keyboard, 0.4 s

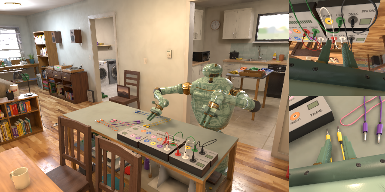R 24 697 1633, -68 57 -46, -54 2 84, 27. L 371 548 1177, -49 83 -28, 48 -1 -88, 27. Base. Camera 758, -1 28 96, 100 3 0

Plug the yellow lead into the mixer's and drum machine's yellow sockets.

R> a18 f15 s9 q1
